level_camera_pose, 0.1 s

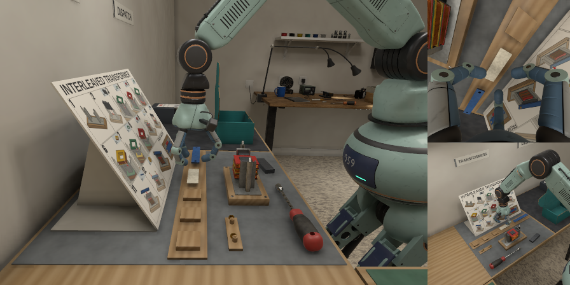R -47 255 620, -1 100 -1, -100 -1 -4, 47, tips 0 -32 132, 27 16 133, -27 16 133. Base. Camera 311, 1 31 95, 100 -3 0
R488564405499600499400499496047t500500500i500500500m500500500 B500500500

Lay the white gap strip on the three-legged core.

R488566405500600500400500496047i501500500
